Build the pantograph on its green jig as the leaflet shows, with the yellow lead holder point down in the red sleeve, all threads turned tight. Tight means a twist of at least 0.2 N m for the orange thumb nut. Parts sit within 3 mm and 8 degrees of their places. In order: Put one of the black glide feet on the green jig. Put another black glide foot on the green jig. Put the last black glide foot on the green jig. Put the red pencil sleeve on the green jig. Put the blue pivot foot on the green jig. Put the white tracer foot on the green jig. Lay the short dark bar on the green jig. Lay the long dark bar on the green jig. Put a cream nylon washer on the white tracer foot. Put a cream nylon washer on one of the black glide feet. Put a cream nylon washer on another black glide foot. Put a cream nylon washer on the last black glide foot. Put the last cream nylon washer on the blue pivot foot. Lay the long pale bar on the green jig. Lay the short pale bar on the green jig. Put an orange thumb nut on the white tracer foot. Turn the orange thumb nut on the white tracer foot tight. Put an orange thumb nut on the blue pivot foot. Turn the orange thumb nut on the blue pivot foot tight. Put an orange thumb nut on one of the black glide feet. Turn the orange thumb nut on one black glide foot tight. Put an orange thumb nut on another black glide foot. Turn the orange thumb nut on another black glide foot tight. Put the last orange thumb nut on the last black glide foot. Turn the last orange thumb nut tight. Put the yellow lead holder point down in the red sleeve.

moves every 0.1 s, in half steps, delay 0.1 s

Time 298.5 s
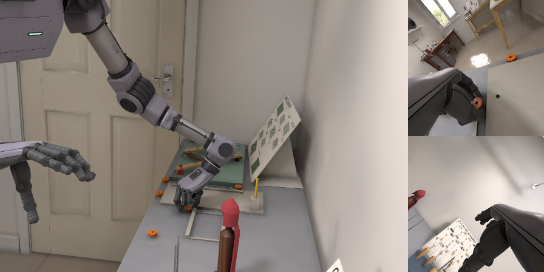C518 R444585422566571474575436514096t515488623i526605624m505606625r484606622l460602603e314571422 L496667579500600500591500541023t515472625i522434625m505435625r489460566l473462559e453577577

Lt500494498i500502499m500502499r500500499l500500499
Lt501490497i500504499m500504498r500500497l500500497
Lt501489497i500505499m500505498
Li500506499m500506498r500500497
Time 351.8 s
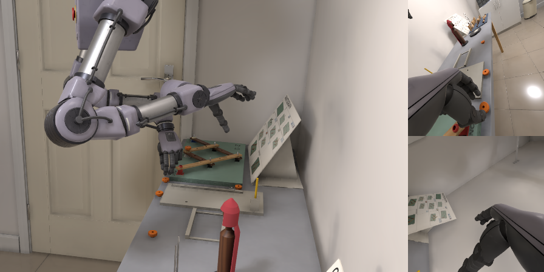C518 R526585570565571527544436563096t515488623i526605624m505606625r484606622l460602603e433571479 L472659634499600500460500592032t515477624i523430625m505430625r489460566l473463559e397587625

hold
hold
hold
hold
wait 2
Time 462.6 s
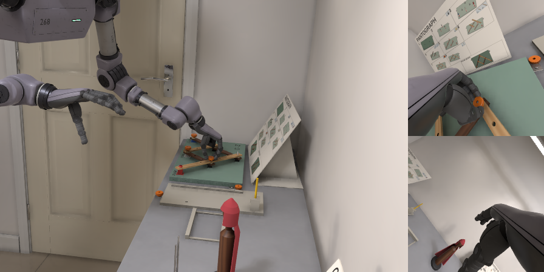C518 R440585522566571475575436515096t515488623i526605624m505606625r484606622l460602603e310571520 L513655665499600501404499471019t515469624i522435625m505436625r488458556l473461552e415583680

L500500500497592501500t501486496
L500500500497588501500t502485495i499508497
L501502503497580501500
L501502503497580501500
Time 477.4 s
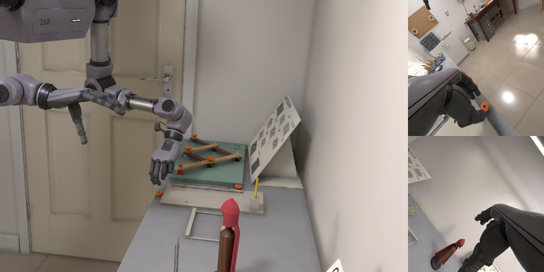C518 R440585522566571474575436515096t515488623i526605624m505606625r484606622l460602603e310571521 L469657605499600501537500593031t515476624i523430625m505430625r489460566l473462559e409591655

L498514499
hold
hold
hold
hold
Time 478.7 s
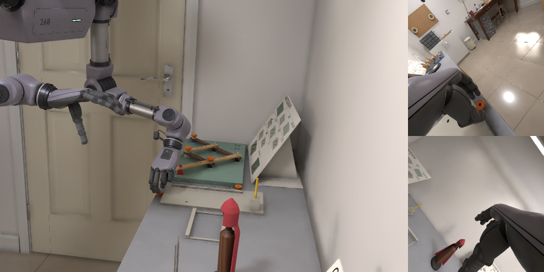C518 R440585522566571474575436515096t515488623i526605624m505606625r484606622l460602603e310571521 L470664605500600500536500593031t515476624i523430625m505430625r489460566l473462559e410592652

L500518500
hold
hold
hold
Lt500496500i500504500m500503500
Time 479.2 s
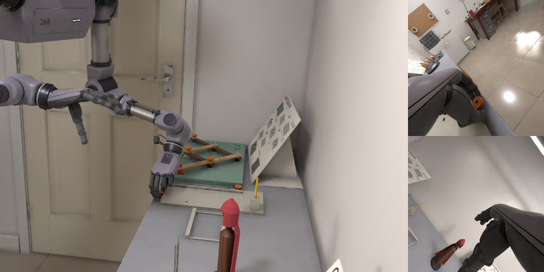C518 R440585522566571474575436515096t515488623i526605624m505606625r484606622l460602603e310571521 L470667605500600500536500593031t515476624i523430625m505430625r489460566l473462559e411592651

Lt500495500i500505500m500505500
Lt500495500i499505500m500505500
Lt500495500i500505500m500505500
Lt500498500i500502500m500501500
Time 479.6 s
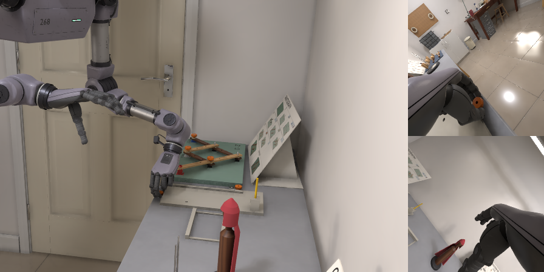C518 R440585522566571474575436515096t515488623i526605624m505606625r484606622l460602603e310571521 L470667605500600500536500593023t515472625i522435626m505435625r489460566l473462559e411592651

Lt501494498i500503499m500502499r500500498l500500499
Lt501492497i500503498m500502498r500500497l500500497
Lt501490497i500506498m500505498
Lr500500497
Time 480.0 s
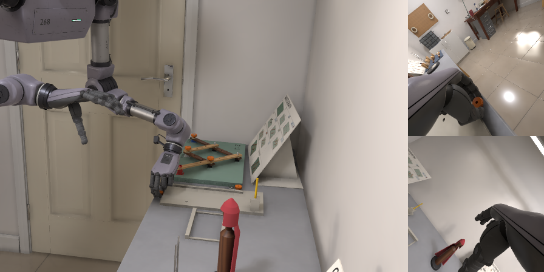C518 R440585522566571474575436515096t515488623i526605624m505606625r484606622l460602603e310571521 L470667605500600500536500593020t515470624i522435625m505435625r489460564l473462557e411592651

Lr500500497l500500498
Ll500500498
Lr500500497l500500498
Lt501490498l500499498
L500484500r500499497l500499498
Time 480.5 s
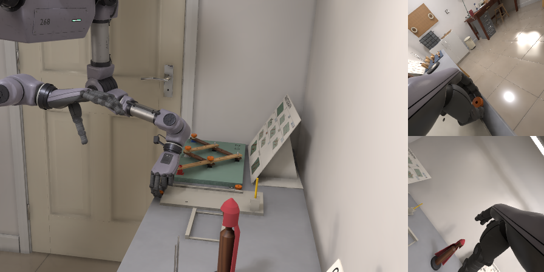C518 R440585522566571474575436515096t515488623i526605624m505606625r484606622l460602603e310571521 L470667605500600500536500593020t515470624i522436625m505436625r489460560l473462554e411592651

L502458501500498500500l500499498
L511436515500484500500i500506499m500505499r500499498l500499498
L525424538500460500500t501489497r500499498
L539426563500438500500i499507498l500499499
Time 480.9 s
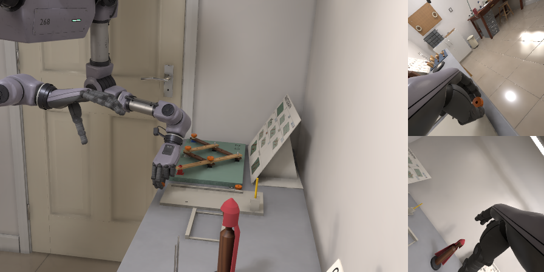C518 R440585521566571474575436515096t515488623i526605624m505606625r484606622l460602603e310571521 L471658606500600500528500596019t515470624i522436625m505436625r488459557l472461552e409591655

L548440578499422502500r500499499l500499499
L553454582499414502500r500499499
L557466584498410499500
L557474584499410497500
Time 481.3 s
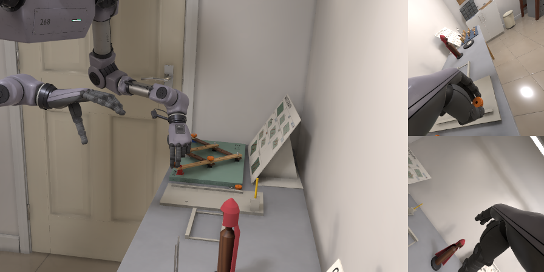C518 R440585522566571475575436515096t515488623i526605624m505606625r484606622l460602603e310571520 L481645623499600500472500596019t515470624i522436625m505436625r488458556l472460551e407583679

L554482585501410498500
L554488580501414498500
L549494572499424497500
L539500557499440497500
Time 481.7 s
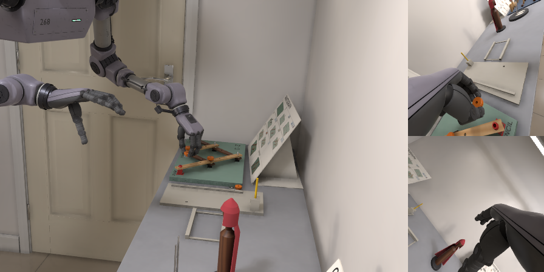C518 R440585522566571475575436515096t515488623i526605624m505606625r484606622l460602603e310571520 L492642640499600499421500562019t515470624i522436625m505436625r488457555l472460551e405575692

L531508547501452498500
L518510531503468499500
L508506512
L503502503501494498500
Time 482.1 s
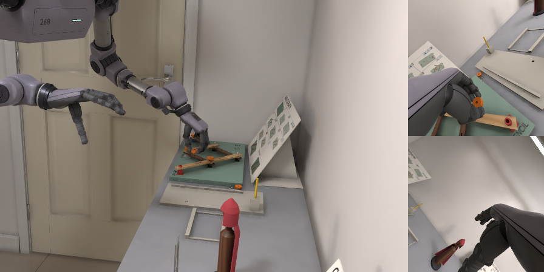C518 R440585522566571474575436515096t515488623i526605624m505606625r484606622l460602603e310571521 L498643648500600499407500536019t515470624i522436625m505436625r488457555l472460551e405574693

L502500501501498498500
hold
hold
B502503500
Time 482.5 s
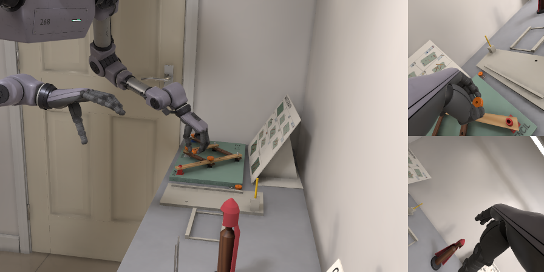C518 R440585522566571474575436515096t515488623i526605624m505606625r484606622l460602603e310571521 L498643648500600499406501535019t515470624i522436625m505436625r488457555l472460551e404574692

B506513500
B512527499
B518541499
B522549498
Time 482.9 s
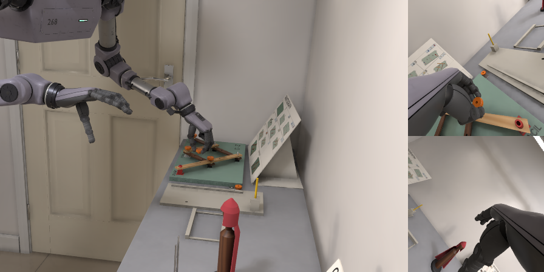C518 R446585526566571474575436515096t515488623i526605624m505606625r484606622l460602603e314571524 L504643653500600499406501535019t515470624i522436625m505436625r488457555l472460551e409574696

B525554498
Lt500489497m500506498 B525553498
B522547499
B517538499
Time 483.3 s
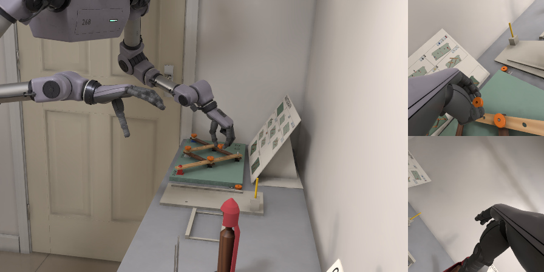C518 R466585541566571474575436514096t515488623i526605624m505606625r484606622l460602603e333571539 L525643667501600499407501536019t515470624i522436625m505436625r488457555l472460551e428574710

B512526499
L496502498 B505511500
hold
hold
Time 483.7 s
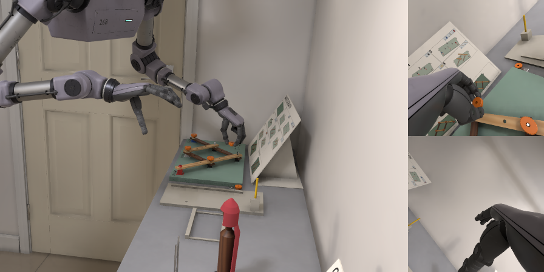C518 R474585548566571474575436514096t515488623i526605624m505606625r484606622l460602603e343571547 L533643674501600499407501536019t514470624i522436625m505436625r488457555l472460551e439574718

hold
hold
Lt502488497i500506499m500506497
hold
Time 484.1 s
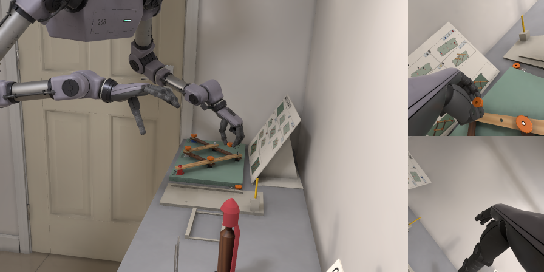C518 R473585547566571474575436514096t515488623i526605624m505606625r484606622l460602603e343571547 L532643673500600499407501536019t514470624i522436625m505436625r488457555l472460551e438574718

hold
L511492515500486500500
L522484531500470500500
L532488548500454500500
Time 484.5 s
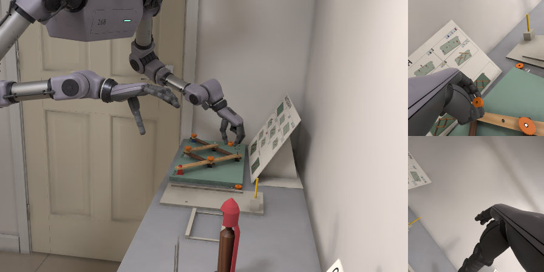C518 R473585547566571474575436514096t515488623i526605624m505606625r484606622l460602603e343571547 L533642675500600499404501529019t515470624i522436626m505436625r488457555l472460551e439574718

L536500554500444500500
L535512551500444500500
L528522542501454498500
L515530526501474498500
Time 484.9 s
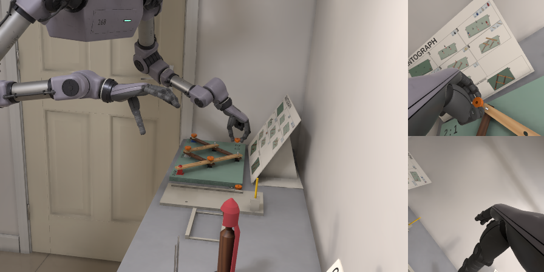C518 R473585547566571474575436514096t515488623i526605624m505606625r484606622l460602603e343571547 L540642685500600499400500493019t515470624i522436626m505436625r488457555l472460551e443574719

L504534510
L502522501500498500500
hold
L500500500
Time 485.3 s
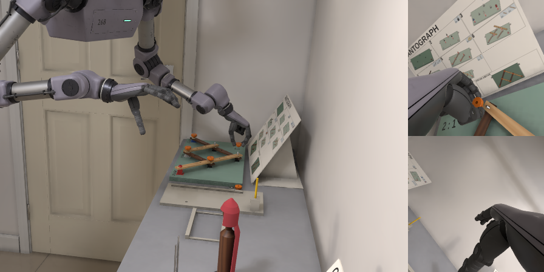C518 R473585547566571474575436514096t515488623i526605624m505606625r484606622l460602603e343571547 L542648688501600498401501484019t515470624i522436626m505436625r488457555l472460551e444577714

hold
hold
hold
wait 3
L500510494502500501500
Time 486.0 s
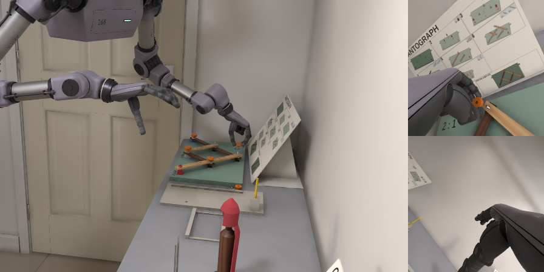C518 R473585547566571474575436514096t515488623i526605624m505606625r484606622l460602603e343571547 L542648688501600499401501485019t515470624i522436626m505436625r488457555l472460551e444577714

L498518488504500502500
L497522486
L499518491
L501512498
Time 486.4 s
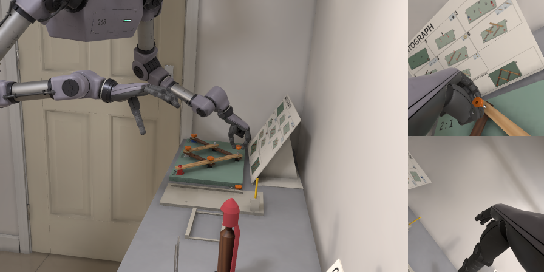C518 R473585547566571474575436514096t515488623i526605624m505606625r484606622l460602603e343571547 L541651686500600500401500485019t515470624i522436626m505436625r488457555l472460551e443580710

L502506501
L501504503
L501504503
L502506501
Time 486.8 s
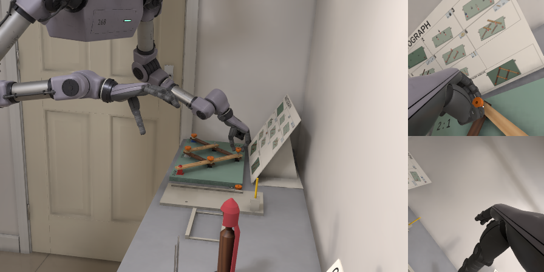C518 R473585547566571474575436514096t515488623i526605624m505606625r484606622l460602603e343571547 L541653686500600500401500485019t515470624i522436626m505436625r488457555l472460551e443581709

L500508500
L500510500
L500510500
L500506500
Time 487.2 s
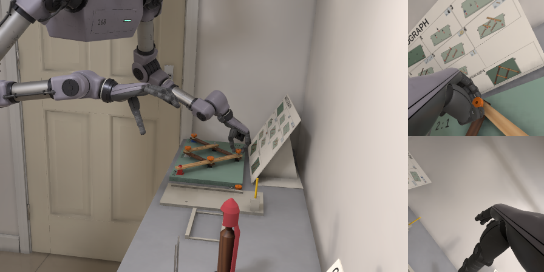C518 R473585547566571474575436514096t515488623i526605624m505606625r484606622l460602603e343571547 L542654686500600500401500484019t515470624i522436626m505436625r488457555l472460551e443581708

Lt502488497m500505499
hold
hold
L500500500499522502500
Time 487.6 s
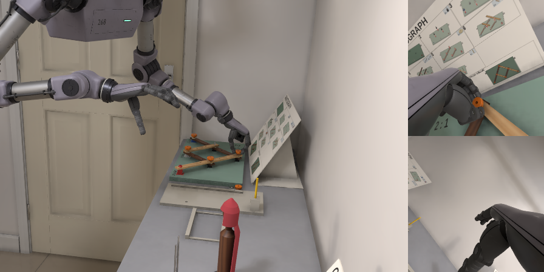C518 R473585547566571474575436514096t515488623i526605624m505606625r484606622l460602603e343571547 L542655686500600500401500485019t515470624i522436626m505436625r488457555l472460551e443582707

L498502499499562502500
L499502502500592500500
L499502502500602500500
L497502501499602502500
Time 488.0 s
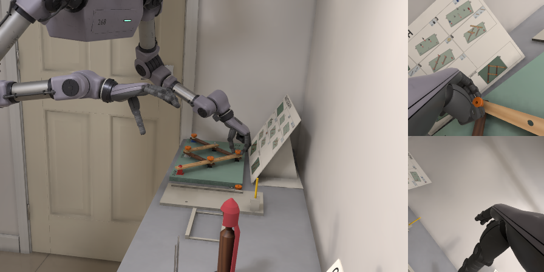C518 R473585547566571474575436514096t515488623i526605624m505606625r484606622l460602603e343571547 L541655686500600501403500523019t516470624i522436626m505437625r488457555l472460551e446577715

L497502501499604502500
L499500502499602502500
L497500501497602503500
L498500499497604503500
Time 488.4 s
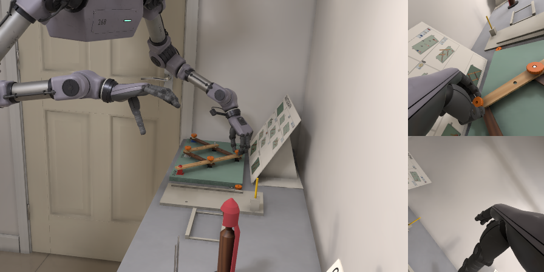C518 R473585547566571474575436514096t515488623i526605624m505606625r484606622l460602603e343571547 L541655686501600502443499582019t516470624i522436626m505437625r488457555l472460551e461567725

L500500500498604504500
L500502500498604504500
L500502500498604504500t499489497i500507498
L498502499501604503500
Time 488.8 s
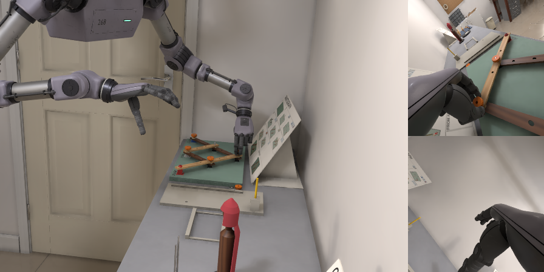C518 R473585547566571474575436514096t515488623i526605624m505606625r484606622l460602603e343571547 L541655687501600501515499599019t516470624i522436626m505437625r488457555l472460551e476570716

L498502499501604503500
L500502500501604503500
L500502500503604503500
L499500497504582502500
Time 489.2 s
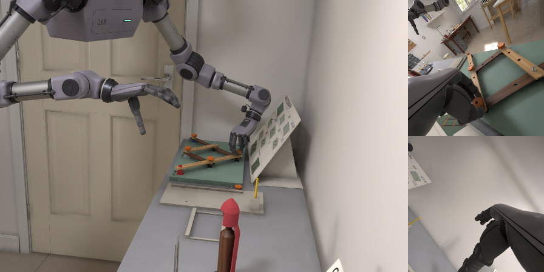C518 R473585547566571474575436514096t515488623i526605624m505606625r484606622l460602603e343571547 L541655687501600499578500562019t515470624i522436626m505436625r488457555l472460551e490575697

L499500497504544502500
hold
hold
hold
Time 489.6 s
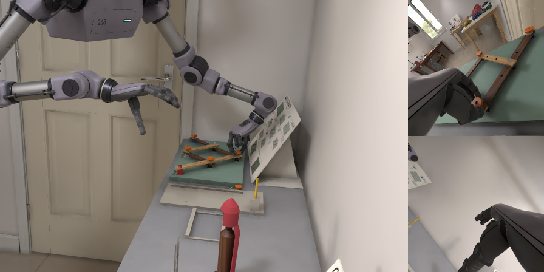C518 R473585547566571474575436514096t515488623i526605624m505606625r484606622l460602603e343571547 L541655687500600500596500529019t515470624i522437626m505436625r488457555l472460551e493577688

L501498498t500494499i500503499m500503499
L501496498499492502500t500499500i500500501m500501500
L501498498500456500500t500501500i500499500m500499500
L501498503500418500500
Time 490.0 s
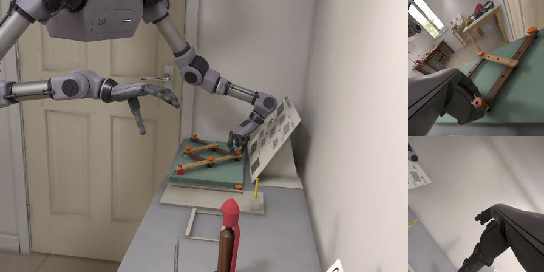C518 R473585547566571474575436514096t515488623i526605624m505606625r484606622l460602603e343571547 L541655686500600500594500535021t515472625i522435626m505436626r488457555l472460551e493576688

L498500504500396500500t500501499i500499499m500499499
L499498502500392500500t500501500m500498500
L498498499498390499500t500503500i500496500m500496500
L498500499499390497500i500497500m500497500
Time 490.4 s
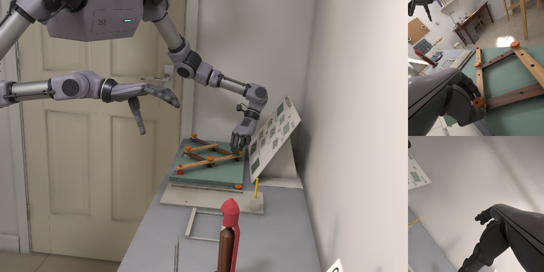C518 R473585547566571474575436514096t515488623i526605624m505606625r484606622l460602603e343571547 L541655687499600502547499588024t515473624i522434625m505434625r488457555l472460551e486574704

L497500501499390497500t500501500r500501503l500501502
L496500498497394497500r500501505l500501504
L496500498499398497500r500500507l500501504
L498500499499404497500r500501506l500501505
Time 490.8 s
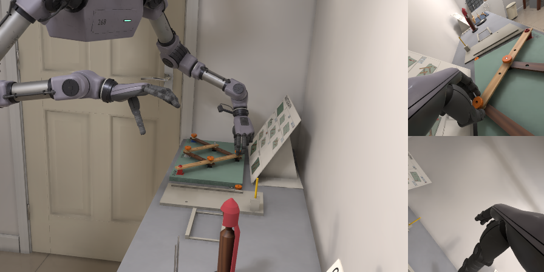C518 R473585547566571474575436514096t515488623i526605624m505606625r484606622l460602603e343571547 L541655687499600502471498596028t514475624i522431625m505431625r488458559l472461553e470568722

L499500497499412497500r500501505l500501504
L500500496499416497500l500501504
L498498495500416496500r500501502
L500498496500414496500
